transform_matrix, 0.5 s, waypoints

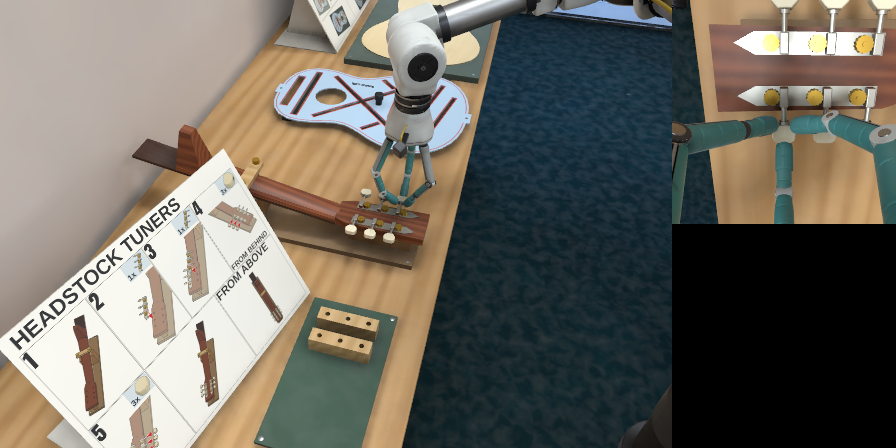R 482 -340 926, 0 1 -100, 91 -41 0, 13, tips 0 -12 198, 10 7 199, -12 7 199. Base. Camera 274 485 1668, 28 -67 -69, -92 -38 0
matrix: 0.411 0.912 0.001 0.482 0.912 -0.411 0.006 -0.340 0.006 -0.002 -1.000 0.926; gripper: 0.013; thumb: 0.000 -0.012 0.198; index: 0.010 0.007 0.199; middle: -0.012 0.007 0.199
base: 0.000 0.000 0.000

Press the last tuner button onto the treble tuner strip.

matrix: 0.411 0.912 0.001 0.482 0.912 -0.411 0.009 -0.341 0.009 -0.003 -1.000 0.938; gripper: 0.019; thumb: 0.000 -0.015 0.198; index: 0.012 0.008 0.199; middle: -0.015 0.009 0.200
